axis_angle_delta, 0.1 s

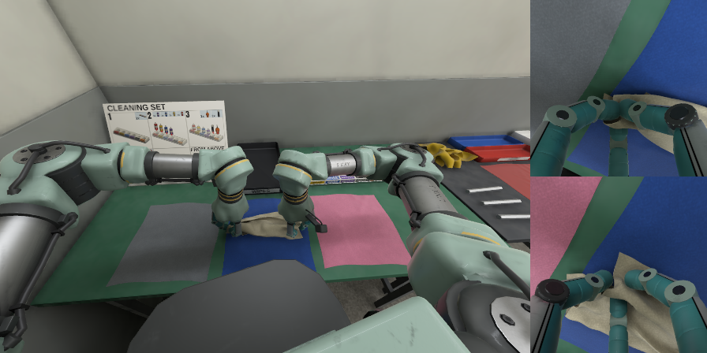R 352 -202 19, -3 -13 -99, 23 96 -14, 15, tips 0 -15 147, 13 8 147, -14 8 147. L 405 -9 28, 3 13 -99, 73 -68 -7, 0, tips 0 8 143, 5 -3 142, -8 -5 142. Base. Head -17 43. Camera 105 -26 503, 70 -22 -68, -30 -96 0

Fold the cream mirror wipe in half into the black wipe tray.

right position: 0.1 0.3 0.0; gripper: 0.4; thumb: 0.0 0.5 0.0; index: -0.6 -0.4 -0.1; middle: 0.5 -0.3 -0.1
left position: 0.0 0.0 0.0; gripper: 1.3; thumb: 0.0 -1.8 -1.2; index: -2.1 1.2 -1.8; middle: 2.2 1.3 -1.8
base: 0.0 0.0 0.0
head: -0.1 0.0
